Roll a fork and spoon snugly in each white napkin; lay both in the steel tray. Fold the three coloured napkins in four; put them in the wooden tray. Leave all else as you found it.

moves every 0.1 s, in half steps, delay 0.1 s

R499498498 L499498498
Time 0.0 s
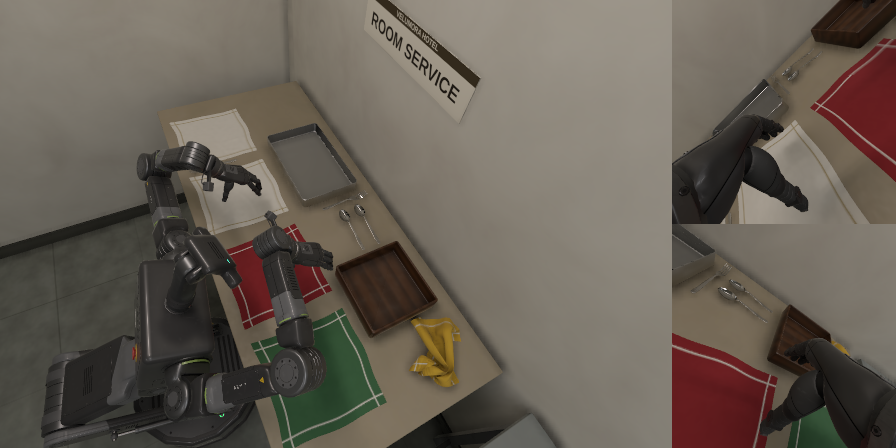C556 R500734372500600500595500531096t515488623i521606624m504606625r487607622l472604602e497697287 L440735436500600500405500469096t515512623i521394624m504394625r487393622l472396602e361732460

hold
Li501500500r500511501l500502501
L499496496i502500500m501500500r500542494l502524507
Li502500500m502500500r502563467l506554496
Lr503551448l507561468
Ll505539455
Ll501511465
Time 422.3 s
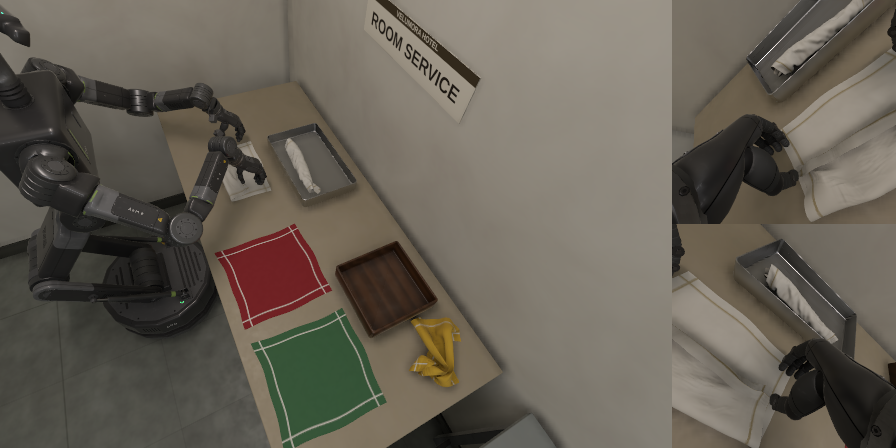C556 R440753472485599492584516551037t515521624i521573625m504573625r488574621l472575610e406718388 L415753527486599494407484465038t515479625i521427626m504426626r487426622l472425609e326726541

R513484503505464496500 L515484502498538494500
R514484505506464498500 L517486502498536492500
R516488504506464498500 L519490501498536492500
R516492504505464496500 L519494503498536494500
R516496504505464496500 L519496503498538494500
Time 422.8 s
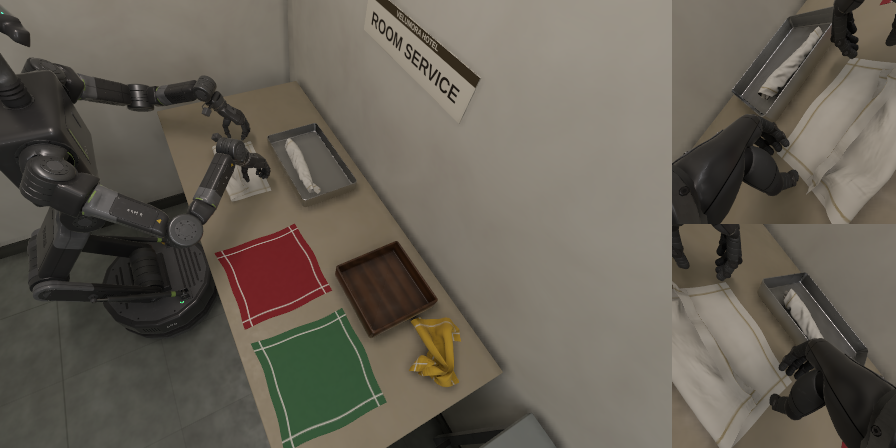C556 R444750473490599493563512576038t515521624i521573625m504573625r488574621l472575610e408715385 L419750527490599496401490499038t515479625i521426626m504426626r487426622l472424609e327722544

R518500505505464496500 L519498503498538492500
R516504504506464498500 L519502503498536492500
R514508505506462498500 L519506503498536492500
R511510503505462496500 L517510502498538492500
R509514502505464496500 L515512500498538492500
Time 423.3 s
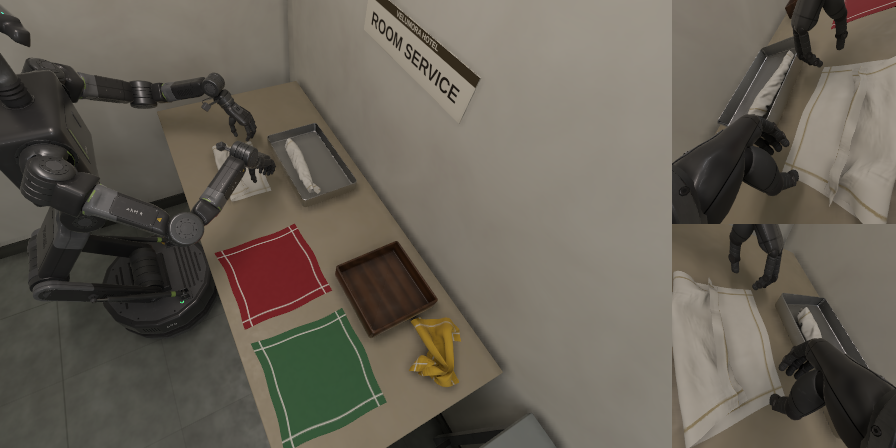C556 R449751475494600495535507593038t515521624i521573625m504573625r488574621l472575610e410713386 L425751528494600497405495532038t515479625i521426626m504426626r487426622l472424609e331719544

R506516500505464496500 L513514501498538494500
R506518500506464498500 L511516501500538494500
R504516501506464498500 L506518500500536492500
R502518499505464496500 L504520499498536492500
R499518498505466496500 L502518501498534494500
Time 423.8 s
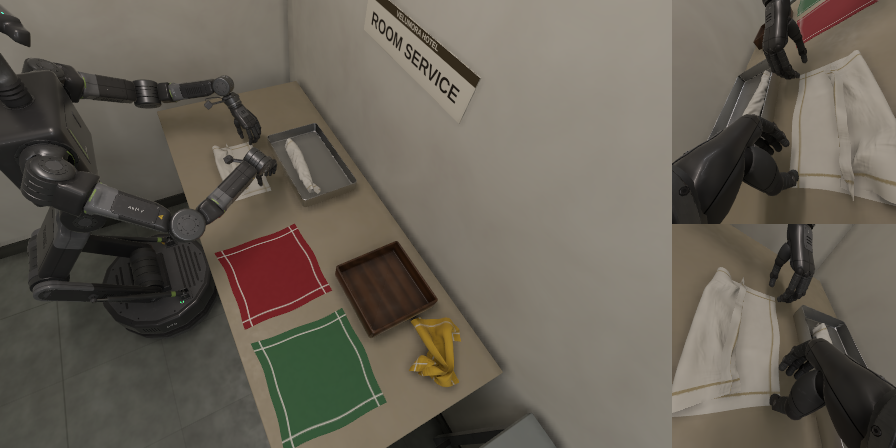C556 R451756475497600499503501600038t515521624i521573625m504573625r488574621l472575610e410713389 L429755529500600497422501562038t515479625i521426626m504426626r487426622l472424609e336717542

R499516498505474496500 L500516500499526496500
R500510500504484499500 L498514501499516496500
R498508499 L498510501
R498504499 L499504498502502499500
R498502499 L498502499
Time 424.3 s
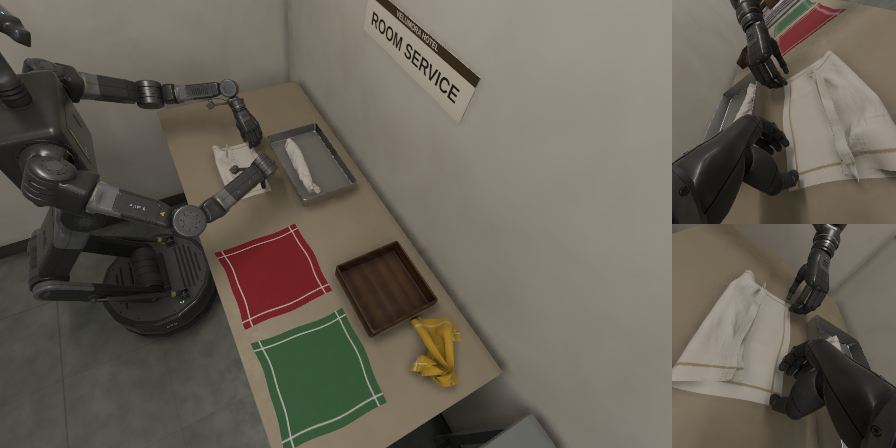C556 R452760475499600502483498599038t515521624i521573625m504573625r488574621l472575610e410713392 L430760529503600495436505576038t515479625i521426626m504426626r487426622l472424609e339715540

hold
hold
hold
R497502503 L496502499
R495508505499498498500 L494508500
R495512505 L494510500
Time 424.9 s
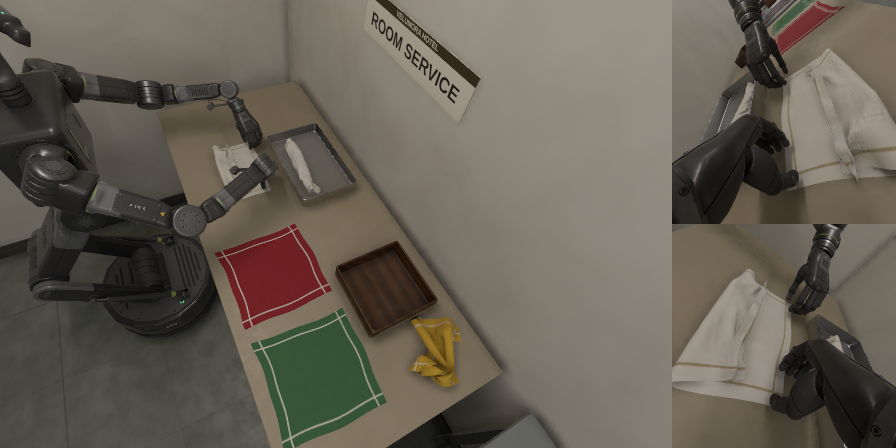C556 R451761476499600502483498599038t515521624i521573625m504573625r488574621l472575610e409714393 L429761529502600496436504577038t515479625i521426626m504426626r487426622l472424609e339716540

R495510505 L494510500
R497510503 L496512499
R496510501 L496512499
R498506501
hold
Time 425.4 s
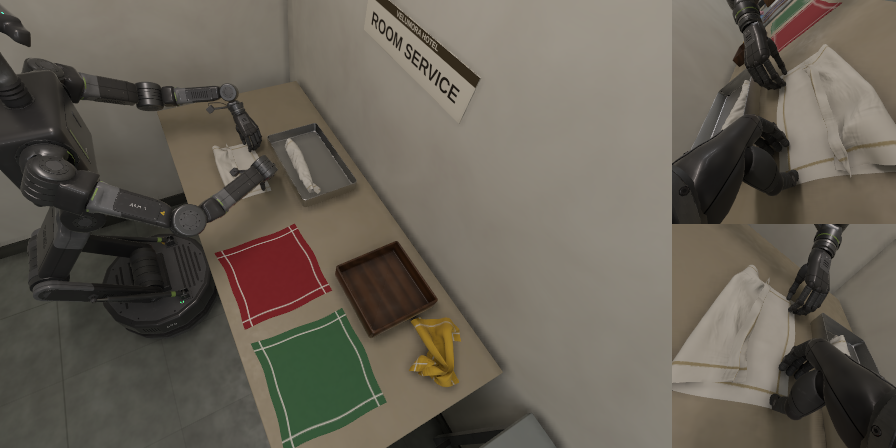C556 R451764477500600501482499598038t515521624i521573625m504573625r488574621l472575610e409715394 L429764529503600496436504576038t515479625i521426626m504426626r487426622l472424609e339717539

hold
L499500498
R498500499 L499502498
R498502499
R499504498 L498504499
Rt501499500 L498506499
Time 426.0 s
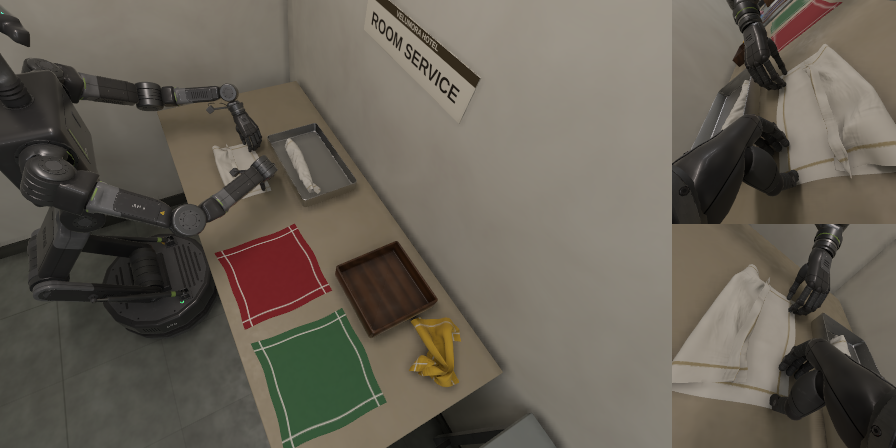C556 R451764477500600501482499598038t515521624i521573625m504573625r488574621l472575610e409715394 L429764529502600497436504577038t515480624i521426626m504426626r487426622l472424609e339717539

R498506499
hold
R498506499500500500500
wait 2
Rt500502500i500498500m500498500r500498500l500498500 L498508499t500498500i500501500m500501500r500503500l501502500
R498504501t501506500i500497500r500494500l500494500 Lt501494499i500504499m500502499r500507500l501506500
Rt501515498i500493499m500496499 L499506498t501489498i500506499m500503499l500506500
Rt502525493i500488497m500493498r500495500l500496500 Lt502481496i500509498m500505499
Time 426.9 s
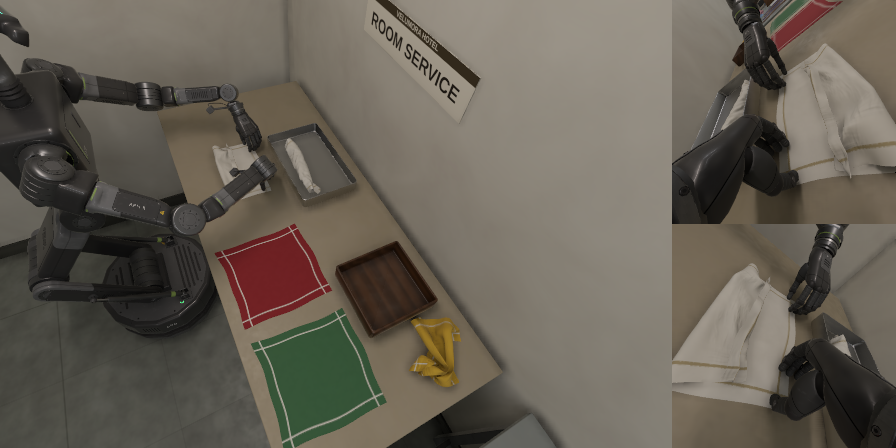C556 R451764477500600501482499598036t515521624i521572625m504572625r488571621l472573610e409715395 L429764529502600497436504576037t515479624i521428625m504427625r487429622l473427609e339717539

R497506503t503529490i500485496m500491497r500496500l500497500 L501504496t502482496i500508498
Rt502519493i500488497m500492498r500496500l500496500 Lt502479493i500511497m500507498r500502500l500502500
Rt501508498m500494500r500495500l500495500 L497502497t501482493i500511497m500507498r500503500l500503500
R498502499t500503500r500496500l500495500 L498502499t501487495i500509498m500508499r500504500l500504500
R498504501i499494499m500496500r500496500l500496500 L499502498t501492497i499507498m500506499r500504500l500504500
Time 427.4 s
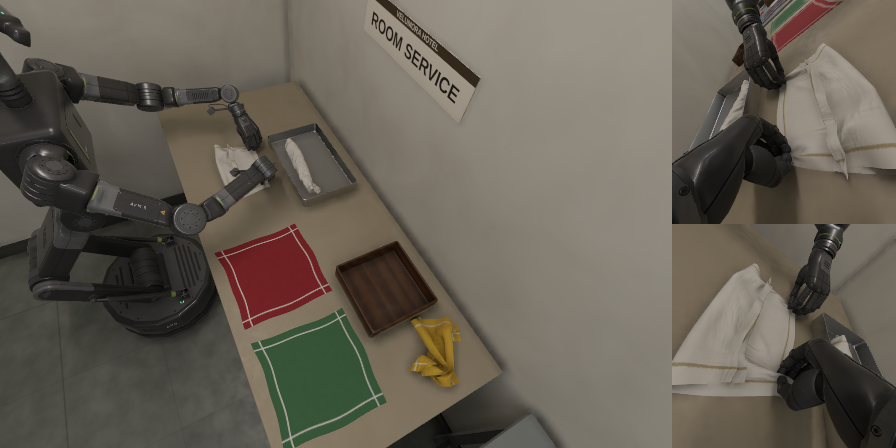C556 R451765478500600502482498598000t517548618i521560623m504562623r488564621l472566610e408715395 L429765528503600496436504577000t517452617i521442622m504435623r488434622l472432609e339717538

R498504501t500502500m500496500r500496500l500496500 L499504498t501494498i499507498m500505499r500504500l500504500
R498506501t500503500i499493499 L499504498t501496499i499507498m500505499r500504500l501504500
R498506501t500505498i500492498m500496499r500497500l500497500 L500506500r500503500l501504500
R498506501t501509496i500490497m500496499r500497500l500497500 L501506498t502493498i500509498m501504500r500503500l500503500
R499506502t501510496i500490497m500496499 Lt502491496i500510497r500503500l500503500
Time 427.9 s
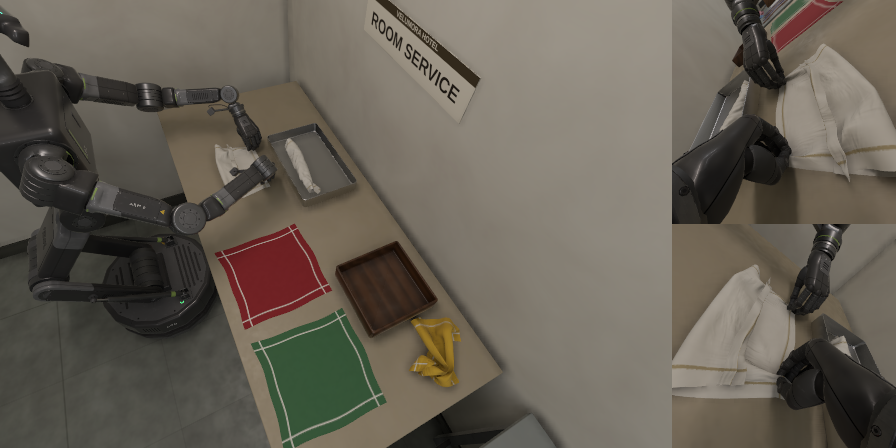C556 R451765478500600502482498598000t517546619i520558624m504558623r488558622l472560610e408715396 L429765528503600496436505577000t515450617i520443623m504441622r488440622l473438609e340717538

Rt501513494i499488496m501495499r500498500 Lt503490495m500504499
R498506501t502516493i499487496l500499500 L501508496t503488495i499511496m500505499r500502500l500502500
R498508501t502517492i499486495m500495498r500498500l500498500
R498508501m500495498 L501506496i499512496m500505499r500502500l500502500
R498506501t503518491i500485494m500494498r500498500l500498500 Lt503487493i499513495m500506498r500502500l500502500
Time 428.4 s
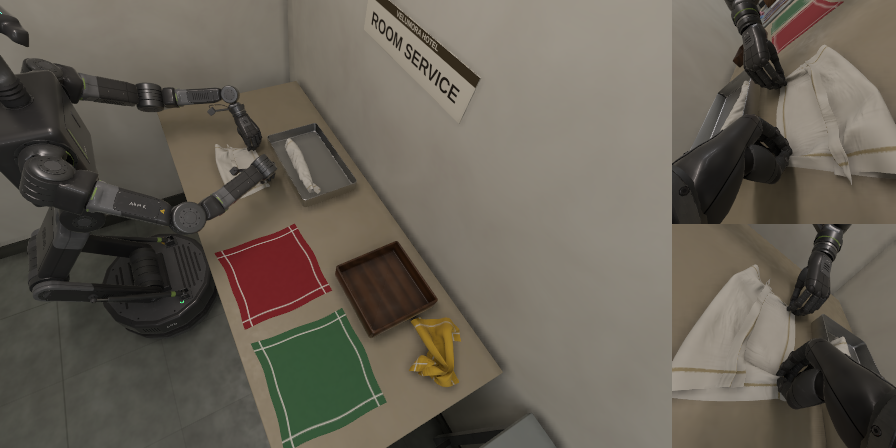C556 R450765479500600502482498598000t516547620i520557624m504555623r488555622l472557610e408715397 L430765527503600496436505577000t515449618i521444624m504443624r488444622l472442609e340717537

Lt503486493i499514495r500502500l500502500
Rt503518491l500498500 Lm501506498r500502500l500502500
Rt503519491i498484494r500499500
R498506499m500494498 Lt503485492i498514494m501507497r500502500
Rr500498500 Ll500501500
Rt503520490i498484493m501493497l501499500
hold
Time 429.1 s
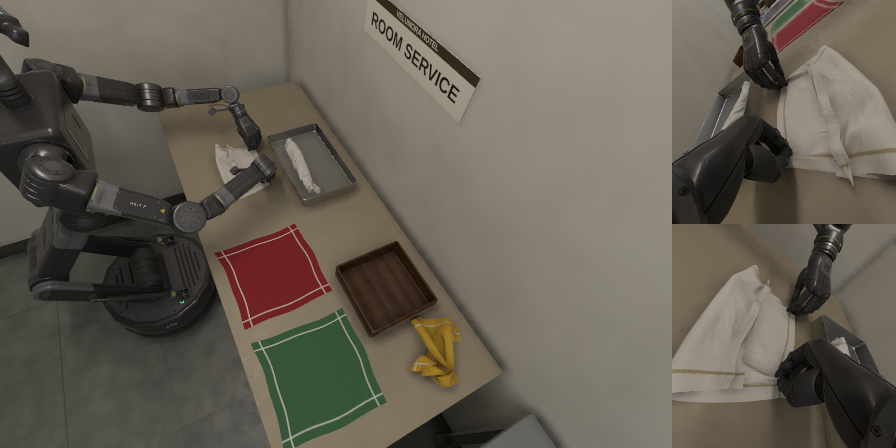C556 R450765479500600502482498598000t515547621i522556625m503554624r488552622l472554610e409715397 L430765527503600496436505577000t515449619i520445624m504444624r488448622l472445610e340717537

R498504499498500499500r500499500l500499500 L497504497502500499500
R493496496497500497500i498483493 L493496496
R490486494498500494500 L488486493503500497500
R488476495500500492500 L485476492504500493500t503484492
R486468495504500491500m500492496l500499500 L485466492506500490500
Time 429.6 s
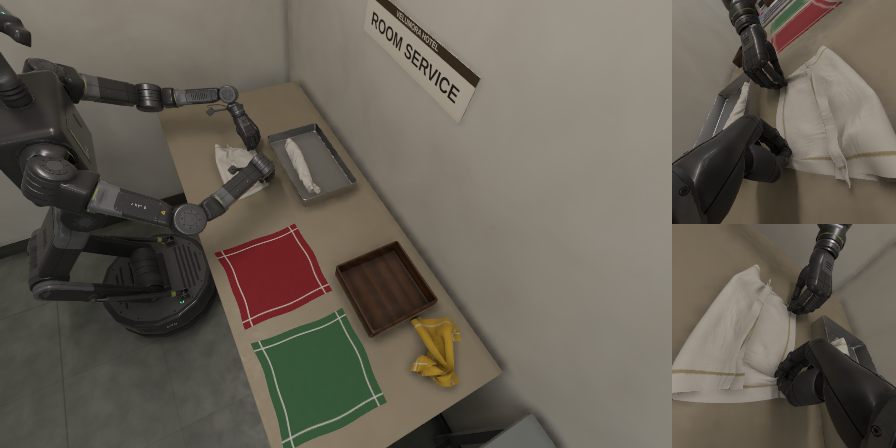C556 R450763479503600501482500598000t516548621i523556625m505554625r488551622l472553610e409715395 L429763526504600498436505577000t515449619i520444625m504444624r488448622l472446610e338718539

R484464494506500490500 L485460492507500488500
R483462492507500488500r500499500 L485458492507500488500i500516493
R483462490507500488500t503521489 L483462490505500488500
R479464491505500488500 L480462489505500488500
R476466490505500488500 L476464488508500490500
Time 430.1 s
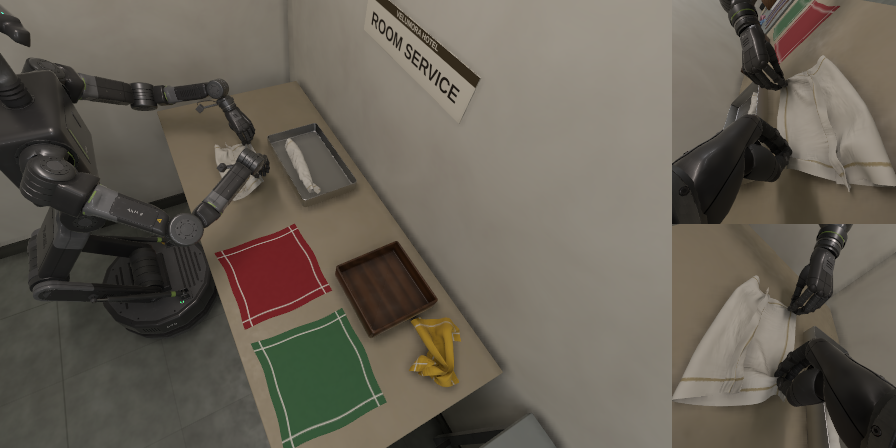C556 R446754477513599506482497598000t516548621i523556625m504554624r488550622l472552610e408715386 L426754524515599503436507577000t515449619i520444625m504444624r488448622l472446610e330721543

R474468488507500488500 L473466487507500488500
R472470487507500488500 L471468485507500488500
R469472486507500488500 L469470484505500488500
R469478486505500488500 L469472484505500488500
R467480484505500488500 L467478484507500488500
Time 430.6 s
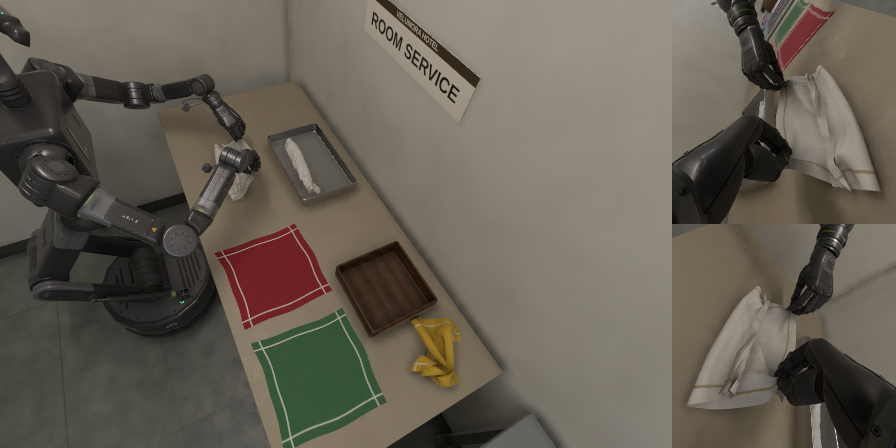C556 R440746474524596511482493598000t516548621i523556625m504554624r488550622l472552610e406716377 L419745521526596509437509577000t515449619i520444625m504444624r488448622l472446610e322723547

R464482483507500488500 L464480481507500488500
R464484483507500488500 L462482481506500490500
R464488481505500488500 L461486480506500490500
R464492481505500488500 L461492480507500488500
R464496481505500488500 L460494482507500488500
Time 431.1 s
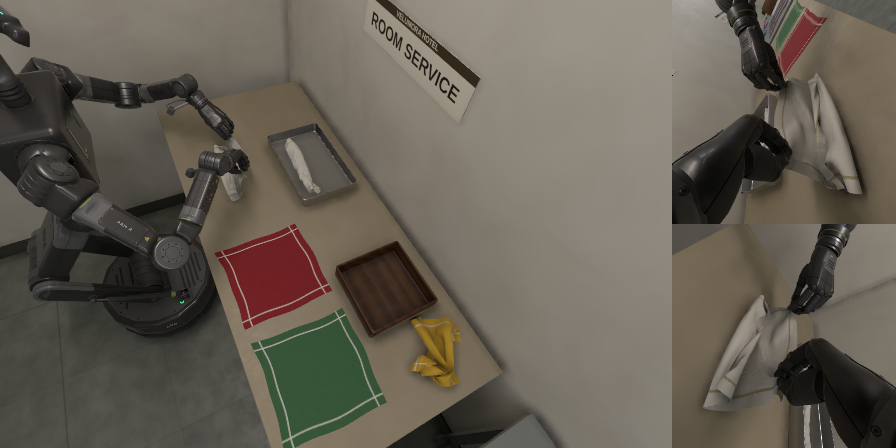C556 R431743470535592516481490598000t516548621i523557625m504554624r488550622l472552610e403717368 L410741516536592515438511578000t515449619i520444625m504444624r488448622l472446610e312725549

R462498483507500488500 L459496480505500488500
R462500481507500488500 L459500480507500488500l500501500
R462504481505498488500 L459506480507500488500
R462510481505500488500 L462510481507500488500
R464514483505500488500 L462514481506500490500
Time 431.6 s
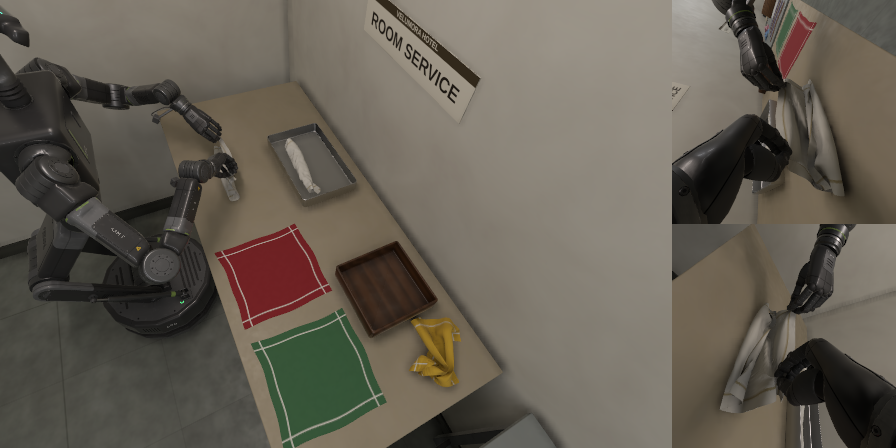C556 R422743466545587521479487597000t516548621i523557625m504554624r488550622l472552610e397720359 L400741512546586521440514579000t515449619i520444625m504444625r488448622l472447610e299728550

R464516483507500488500 L462518481506500490500
R467518484507500488500 L466520482507500488500
R469522484505500488500 L469524484507500488500
R471524485505500488500 L471528485507500488500
R474528488507500488500 L473532487507500488500
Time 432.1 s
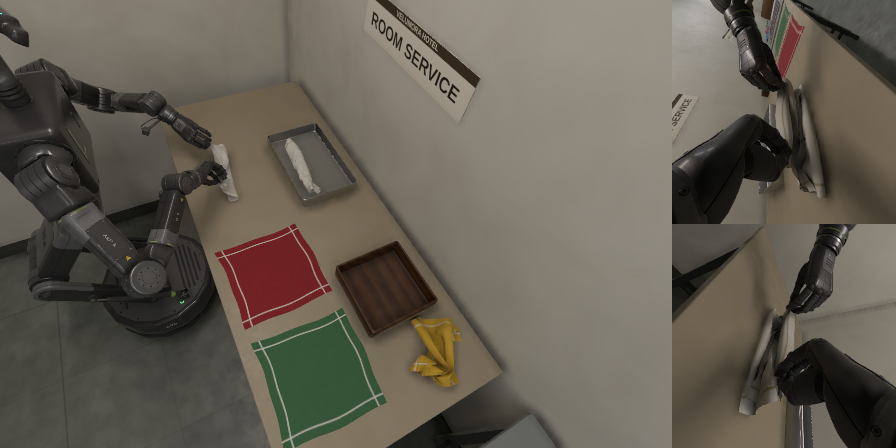C556 R413748462554580526478484596000t516548621i523557625m504554624r488550622l472552610e388724351 L391746507555579526441515579000t515449619i520444625m504444625r488448622l472447609e286731547

R476532488507500488500 L476534488507500488500
R480534489505500486500 L479536491505498488500
R483536490505500486500 L483540492505498488500
R488536493507500488500 L488542495507500488500
R491536496508500490500 L493540496508500490500
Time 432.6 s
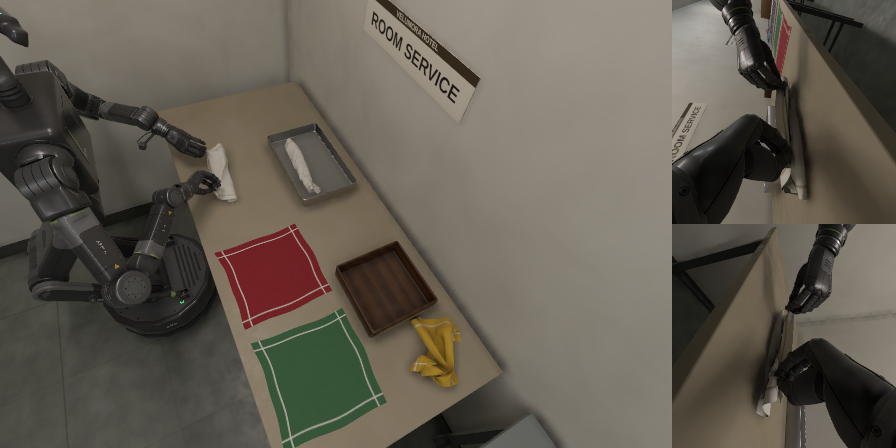C556 R408756459563571530476482595000t516548621i523557625m504554624r488550622l472552610e377728345 L386756505563571530442517580000t515449619i520444625m504444625r488448622l472447609e273734541

R493534498506500490500 L498536499506500490500
R495528497504500491500 L502528499504500493500
R498522499502500493500 L502522501503500495500
R500514500501500496500 L502514501501500496500
L502508501501500498500
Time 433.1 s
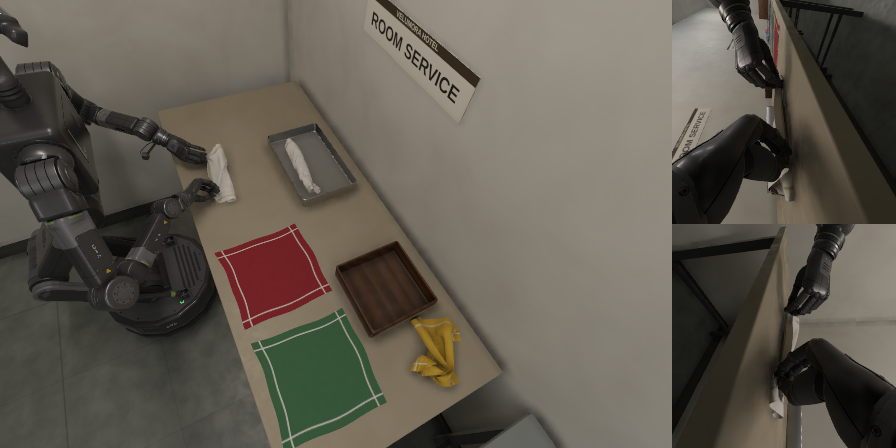C556 R406763458569565533474480594000t516548621i523557625m504554624r488550622l472552610e367732344 L385764504568565533444518581000t515449619i520444625m504444625r488448622l472447609e268736536

hold
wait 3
R502500501 L502498501
R505502503 L505500503
L505500503
Rt503519490i497483493m501493497
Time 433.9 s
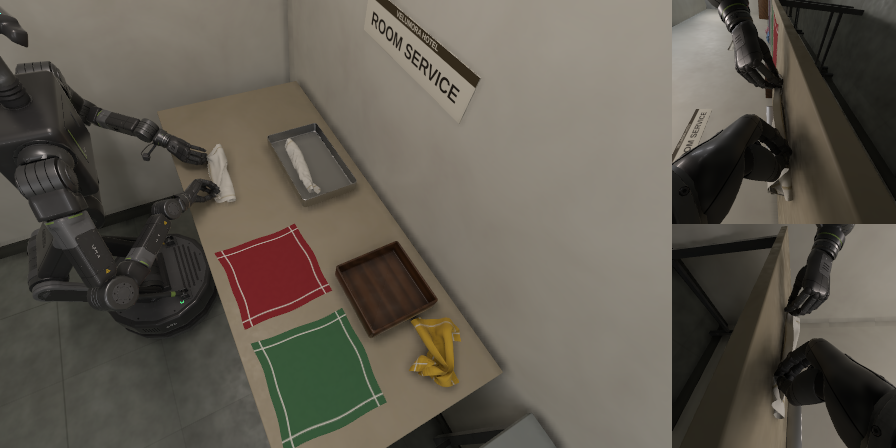C556 R407764458569565533474480594000t516548621i523557625m504554624r488550622l472552610e367733344 L386764505569564534444518581000t515449619i520444625m504444625r488448622l472447609e268736536

hold
Rt503520489i497482493m501492497
hold
Ri497482492l500499500
Rt502521488m500492496r500499500
Rt502517491i496485493m500494497r500501500l500501500 Lt503489494i500514494m500506497r500499500l500499500
R502502499t500503498i496493497m499500499r500505500l500505500 L502498501t501501501i500506498m500502499r500496500l500495500
R502500499t499490502i497501499m500505500r500510500l500508500 Lt500514505i500499500m500498501r500493500
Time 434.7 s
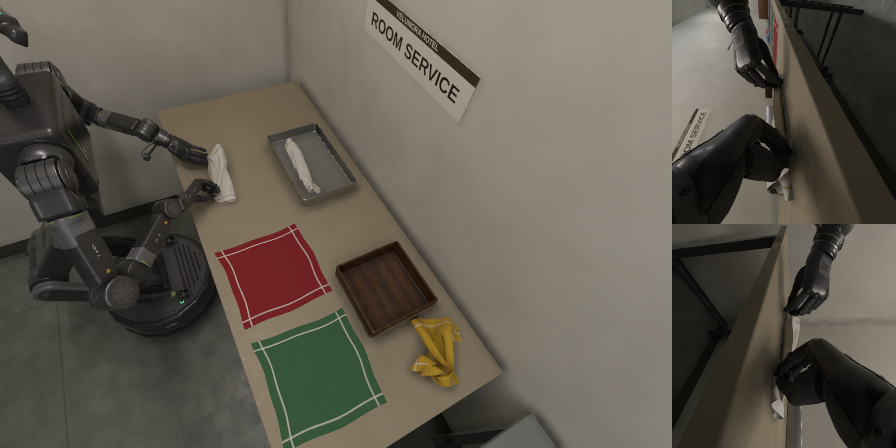C556 R407764458569564533474480594000t516548621i523556626m504553625r488550622l472552610e367733344 L386764505569564534444518581000t515449619i521444625m504444625r488447622l472446609e268736536

Rt499486504i499503500m500506501r500508500l500509500 Lt500517506i500497501m500497501r500493500l501494500
Rt500485504i499503500m500505501r500506500 Lt501516504i500497500m500496501l501495500
Rt500492502 Lt500507501
Rt500498500i500501500m500501500 Lt500502500i500499500l500498500
Lt500501500i500499500m500499500r500499500l500499500
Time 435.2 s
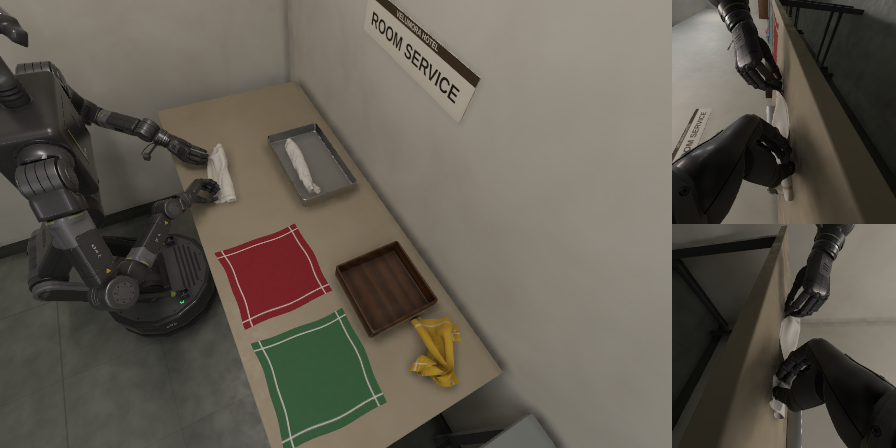C556 R407764458569565533474480594012t515533624i521560625m504560625r488560622l472562610e367733344 L386764505569564534444518581011t515466624i521440625m504440625r488440622l473438609e268736536

R500498500t500496500i500505500m500505500r500505500l500505500 L500498500t500505500i500495500m500495500r500495500l500495500
R500496500t500499500i500501500m500501500r500501500l500501500 L499496498t500501500i500499500m500499500r500499500l500499500
R498492499t500495500i500506500m500506500r500506500l500506500 L495492497t500506500i500494500m500495500r500495500l500494500
R493490498t500499500i500501500m500501500r500501500l500501500 L493490498t500501500i500499500m500499500r500499500l500499500
R488484493t500494500i500506500m500506500r500506500l500506500 L488484495t500507500i500493500m500493500r500493500l500493500
R483478490t500499500i500501500m500501500r500501500l500501500 L483478492t500501500i500499500m500499500r500499500l500499500
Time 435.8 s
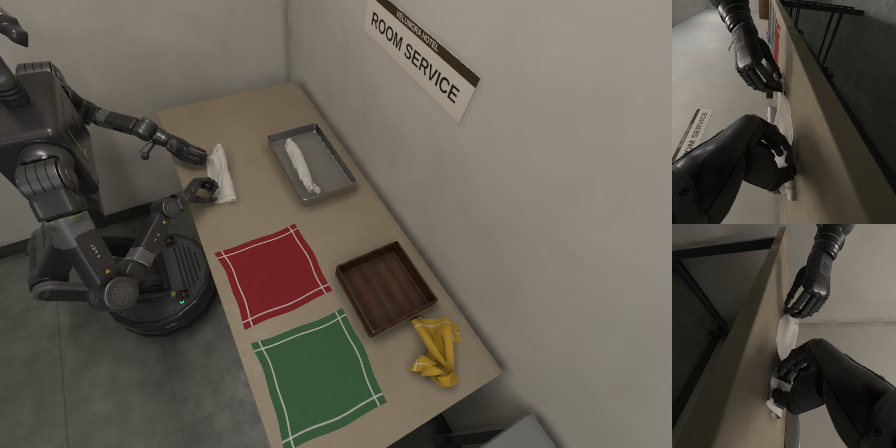C556 R405762458569565533474480594020t515529624i521564625m504565625r487565622l472567610e367732343 L385762504569564534444518581020t515471624i521436625m504436625r487435622l473433610e267736536

R485476492502508506500t500494500i500506500m500505500r500506500l500506500 L486476494494492502500t500506500i500494500m500494500r500494500l500494500
R495478497504518514500t500499500i500501500m500500499r500501500l500501500 L494478500487482506500t500501500i500499500m500499500r500499500l500499500
R502480499503522518500t500494500i500506500m500505500r500505500l501506500 L501478504484476509500t500506500i500494500m500494500r500494500l500494500
R506480500503524520500t500499500i500501500m500501500r500501500l501500500 L504478507482474509500t500501500i500499500m500499500r500499500l500499500
R508480500503526520500t500496500i500504500m500505500r500504500l500504499 L507480509482472509500t500504500i500496500m500496500r500496500l500496500
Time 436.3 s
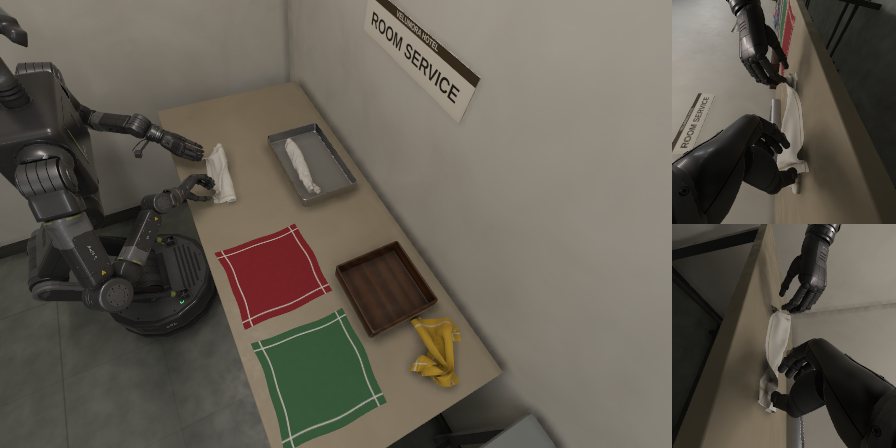C556 R403757456566570526487476596032t515524624i521570625m504570625r487571622l472573610e363734344 L382756504562570536433522571032t515477624i521429625m504429625r487429622l473427610e265739530

R510480499503526520500t500499500i500501500m500501500r500501500l500500499 L507480511482472509500t500501500i500499500m500499500r500499500l500499500
R511482501503526518500t500497500i500503500m500503500r500503500l500504500 L509480512484474509500t500503500i500497500m500497500r500497500l500497500
R513482503505526517500t500499500i500501500m500501500r500501500l500501500 L512482513484474509500t500501500i500499500m500499500r500499500l500499500
R513484503505524519500t500498500i500502500m500502500r500502500l500502500 L512484513482474509500t500502500i500498500m500498500r500498500l500498500
R517484502503524520500i500501500m500501500 L514484513482474509500i500499500m500499500r500499500e538524456
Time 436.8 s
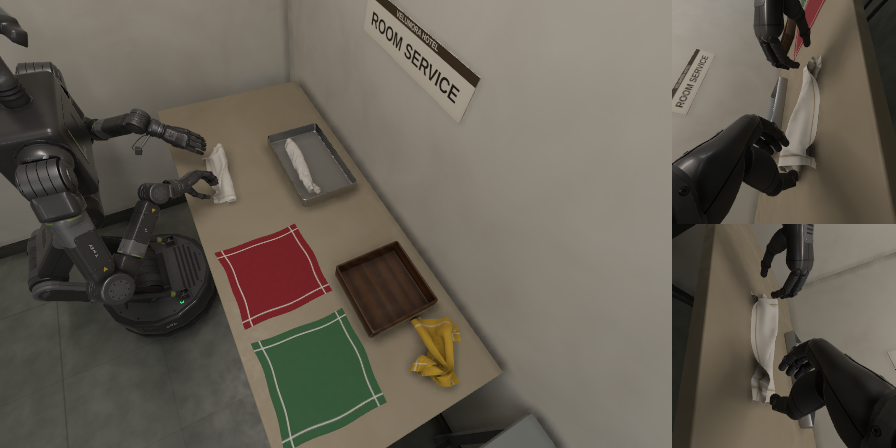C556 R405752455558580514515472595037t515521624i521573625m504573625r487574622l473575609e358741352 L383752507546580537416526548038t515479624i521426625m504426625r487426622l472424610e271746519

R518486503503526518500t500498500i500501500m500502500l500502500 L514486515484474509500t500502500i500499500m500499500e542522457
R520488505503526518500m500501500l500501500 L515488517484474509500e546520463
R518490505503524520500i500501500m500501500r500501500l500501500 L517490516484474509500t501502500i500499500m500499500r500499500l500499499
R521490507503524520500 L517492516482474509500
R521492507503526518500t501499500i500501500m500501500r500501500l500501500 L517492516482474509500i500499500m500499500r500498500l500498500e548506485
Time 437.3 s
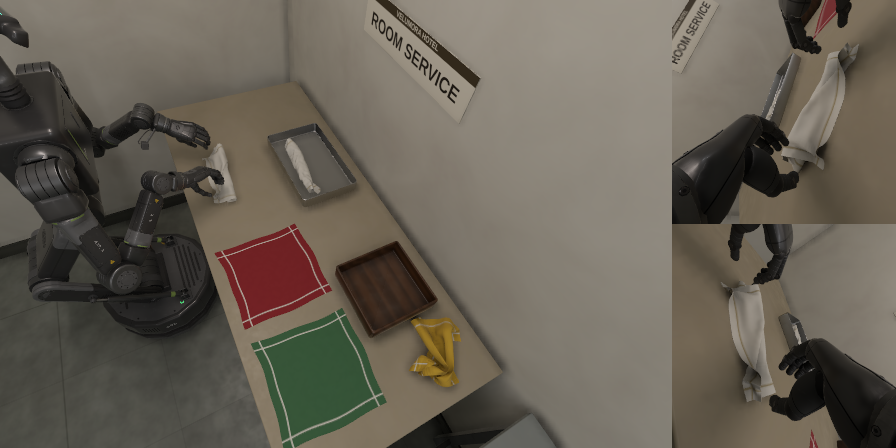C556 R409749456545589506541474588041t514519624i521575625m504575625r487575622l472577609e358747364 L386749510531589533406525523041t515482624i521425625m504425626r487425622l472423609e282751509

R522492506503526518500 L517494518484476509500t500501500i500499500e545500506
R521494507503526520500t500498500i500501500m500501500r500501500l500501500 L517494518484476509500i500499500m500499500e544496517
R521496507503524520500t500499500 L517496516481474507500e543494521
R522496504503524518500t500499500i500501500m500501500r500501500l500501500 L519496516481474507500t500501500i500499500m500499500r500499500l500499500e542492524
R522496504503526518500r500501500l500501500e521500540 L517498518484474509500e542490524
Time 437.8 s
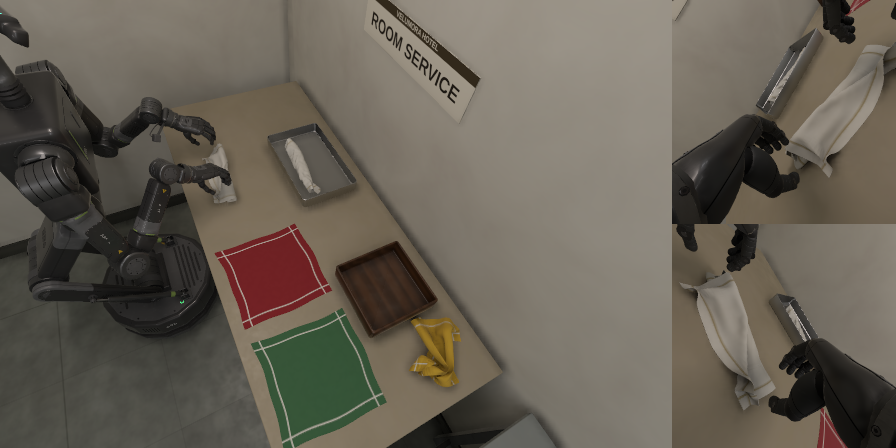C556 R414748457529596500564481575043t515518624i521576626m504576625r487576622l472578609e359750379 L390748514518596522402519496044t515483624i521424625m504424626r487423622l472421609e294751509

R521496507503526518500t500499500i500501500m500501500r500501500l500501500e525496537 L517496518484474509500t500502500i500499500m500499500e542488524
R521498507503524518500l500501500e527494532 L517498516484474509500t500501500e540488524
R521498507505524519500t500499500i500501500m500501500r500501500l500501500e534490526 L517498516482474509500t500501500i500499500m500499500r500499500l500499500e538486527
R522498504503526520500t500499500e540488518 L517500516482476509500e536486525
R519500503502524516500t500499500i500501500m500501500r500501500l500501500e539486512 L514498515484478509500t500501500i500498500m500499500r500499500e533488514
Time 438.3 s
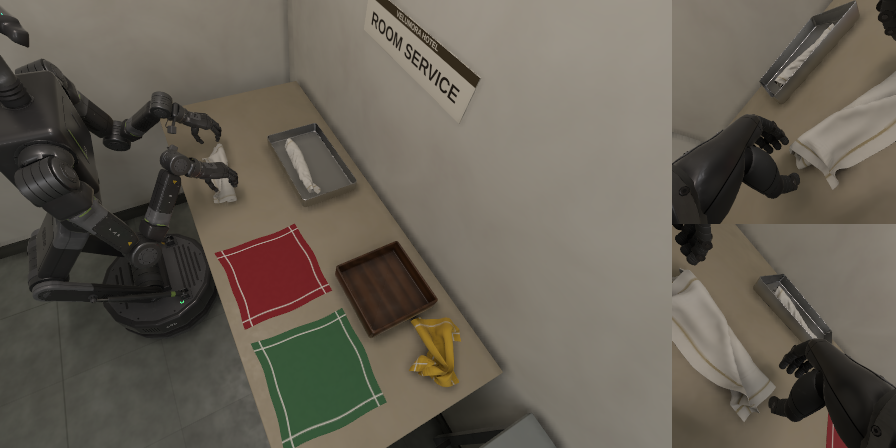C556 R419748459512599499581491557045t515517624i521577626m504577625r487577622l472579609e366749388 L394748518506599510405509471046t515484624i521423625m504422626r487422622l472420609e305748516

R516500504502520514500t500499500e537486506 L514498513487480506500i500499500e528490511
R513500503503514512500t500499500i500501500m500501500r500501500l500501500e526488505 L511498509489484505500t500502500i500499500m500498500r500499500l500499500e521492509
R509498502503512510500e513494509 L506500507493488504500i500499500e516494504
L503500503496492501500t500501500
R500498500
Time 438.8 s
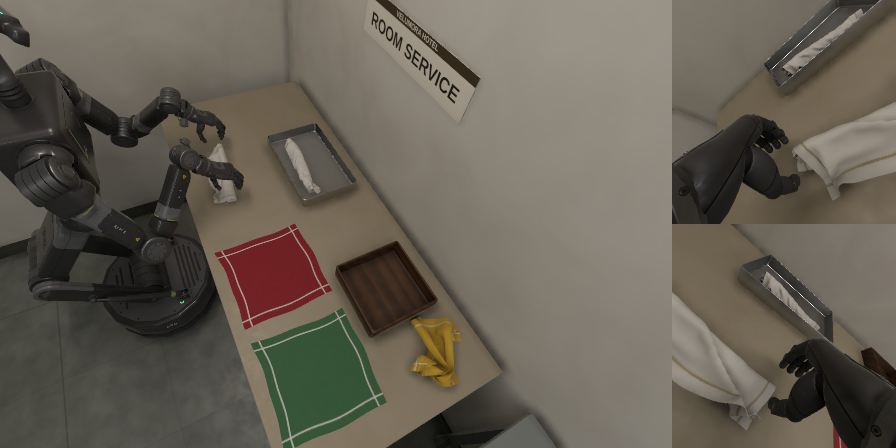C556 R422749459500600500590500544048t515516624i521578625m504578625r487578622l472580609e373746390 L397749521500600500410500456050t515486624i521421625m503420626r487421622l472419610e311746519

L500498500500500500500
hold
R500498500
hold
hold
R498496499 L498498499
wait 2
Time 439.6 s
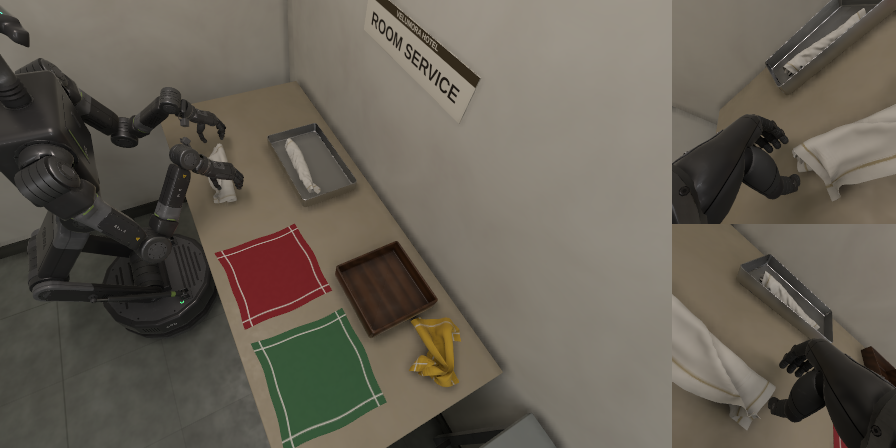C556 R422748459500600500590500544048t515516624i521578625m504578625r487579622l472581609e374746391 L397749521500600500410500456050t515486624i521421625m503420626r487421622l472418610e312746518

L498498501
hold
R500506500 L500504500t500499500i500501500m501501500
R501524502 L503522497l500501500
R501540504 L505540496
R502548506 L507548496
R502550506 L506548498
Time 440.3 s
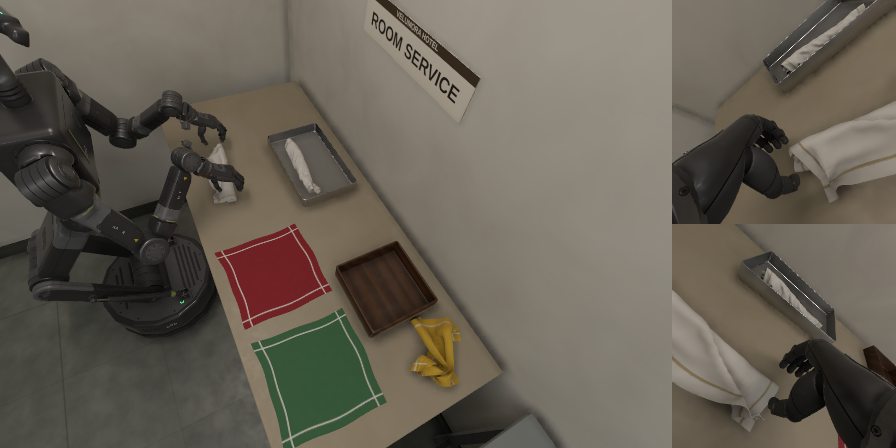C556 R422753460500600500590500544048t515516624i521578625m504578625r487579622l472581609e372747389 L397753520500600500410500456049t515485624i521421625m504421626r487421622l472419610e310747518

R499548504 L506546498
R499542502500502500500 L504540499
R500524500 L501524498
R500508500
hold
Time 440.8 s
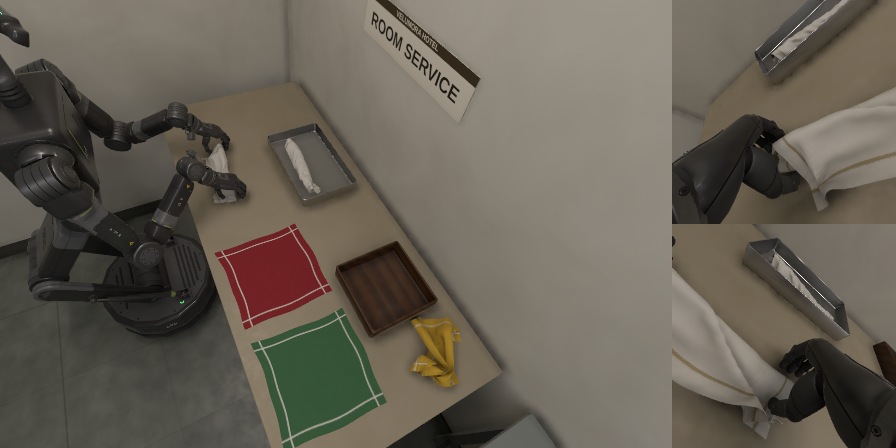C556 R422764461500600500590500543048t515516624i521578625m504578625r487579622l472581609e367749387 L399764520500600500410500456048t515485624i521421625m504421626r487421622l472419610e305748516

R500498500
hold
R500498500 L500500500
R500500500
R500502500 L500502500
L500502500
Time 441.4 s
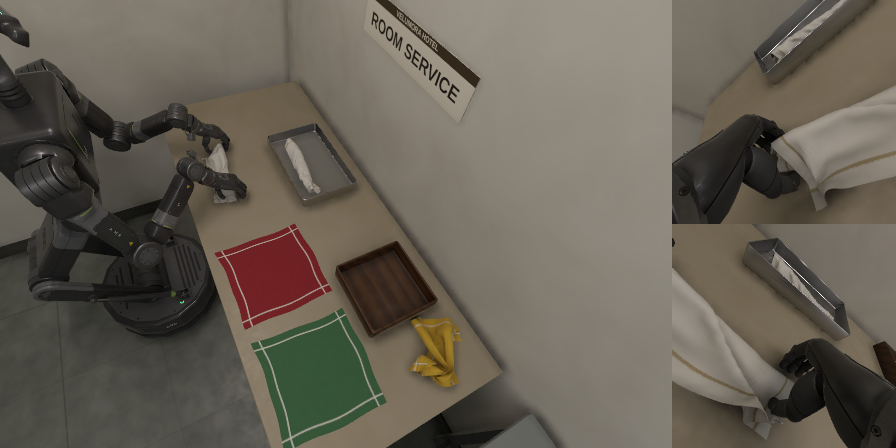C556 R422764461500600500590500543048t515516624i521578625m504578625r487579622l472581609e367749387 L399764520500600500410500456048t515485624i521421625m504421626r487421622l472419610e305748515

R500502500 L500504500
Rt500502500i500497500m500498500r500498500l500498500 L500504500t500498500i500502500m500503500r500503500l500501500
Rt501504500i500498500m500499500r500494500l500494500 Lt500495500m500502500l500502500
Rt501511499i500495500m500497500 Lt501487498i500507499m500504499
Rt501517497i500492499m500496499r500495500l500496500 Lt501478496i499511499m500506499
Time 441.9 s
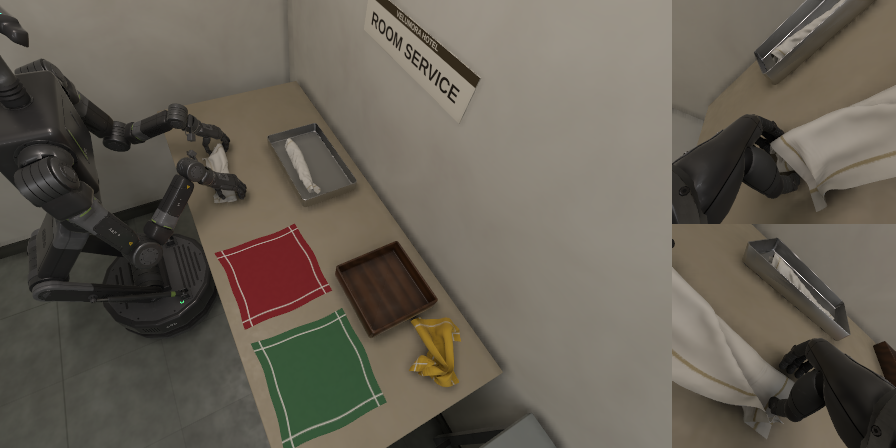C556 R422764461500600500590500543045t515517624i521576626m504577625r487575622l472577609e367749387 L399765520500600500410500456045t515483624i521423625m504423625r487423622l472421610e305748515

R500502500t501515497i500492499m500495499r500497500l500497500 Lt502477495i499512498m500507499r500503500l501504500
Rt501511497i499492498m500494499r500496500l500496500 Lt501483496i500511498m500507499r500508500l501508500
Rt499493502i500500501m500499501r500499500l500499500 L498502499t500496499i500505499m500506499r500510500l500510500
Rt499492503i500502501m500501501r500498500l500498500 Lt499508503i500499501m500503501r500509500l500509500
Rt500499501i500499500m500501500r500497500l500497500 Lt499512504i500496502r500506500
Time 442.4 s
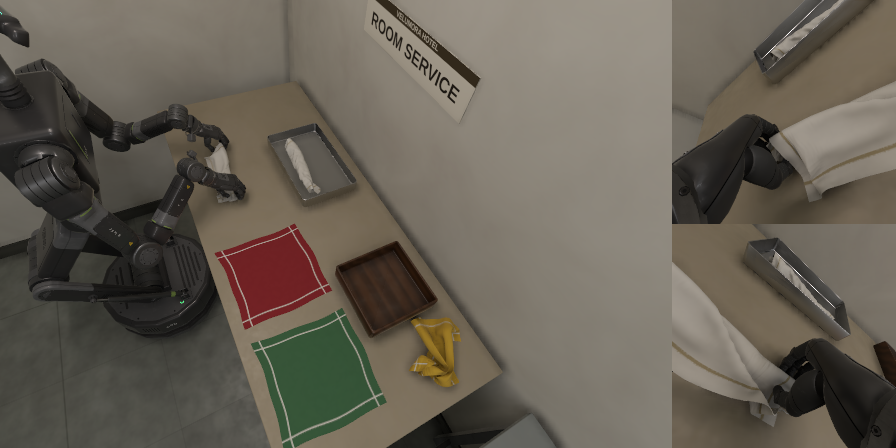C556 R422765461500600500590500543025t516530623i521568625m504571625r487570622l472572609e367749387 L398765520500600500410500456010t517460620i521437623m504433624r487432622l472430610e305748515

R500502500t501509498i500496499m500498499r500496500l500496500 L500502500t499510503l500503500
Ri500495499 Lt499504502i500498501r500502500l500502500
Rt501512497i500494499m500496500 Lr500502500l500502500
Ri500495499r500499500l500498500 Lt500502501
R500502500t500505499m500497500r500498500 L498502501m500501500r500502500l500502500
